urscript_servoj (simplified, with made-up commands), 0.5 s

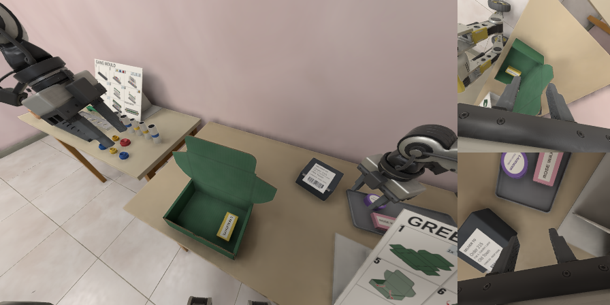R joints 85 80 -100 114 -101 79 -69, 361 -384 135, 0 -8 -100, -97 -26 2, 51. L joints 94 74 -76 109 -67 94 -50, 383 284 321, 0 -35 -94, 100 1 0, 44. Torso joints 469. Base. Head 3 46. Camera 120 4 544, 70 4 -72, 5 -100 0
right: servoj([1.4799, 1.3973, -1.7489, 1.9931, -1.7643, 1.3756, -1.2036])
right: rq_move(138)
left: servoj([1.6403, 1.2949, -1.3332, 1.9091, -1.1648, 1.6337, -0.8790])
left: rq_move(152)
set_torso([0.469])
set_base([0.000, 0.000, 0.0000])
set_head([0.0510, 0.7986])

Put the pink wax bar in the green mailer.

right: servoj([1.3806, 1.5074, -1.7603, 1.7804, -1.8471, 1.3083, -1.0073])
set_base([0.000, 0.000, 0.0003])
